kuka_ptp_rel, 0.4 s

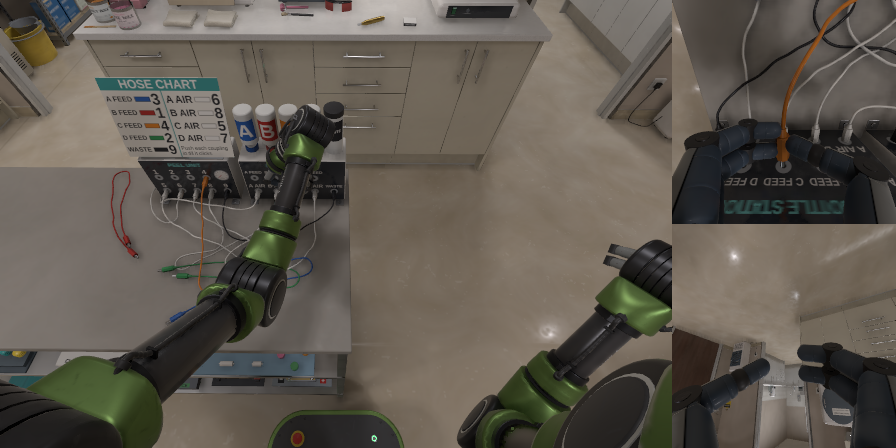R joints 46 3 135 -25 -84 -106, 413 -585 1059, 61 -32 -72, 41 91 -5, 26, tips 0 -22 129, 12 21 131, -12 21 130. L joints -17 39 73 -43 -110 -94, 680 117 961, 8 -1 -100, 11 99 0, 4, tips 0 10 126, 12 -11 130, -12 -12 131. Torso joints 620. Base. Head 0 54. Camera 107 -2 1615, 58 0 -82, 0 -100 0

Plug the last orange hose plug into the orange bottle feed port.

L: PTP_REL {A1 0.32, A2 1.76, A3 -5.77, A4 0.90, A5 2.81, A6 2.68}
L: GRIP(0.0)
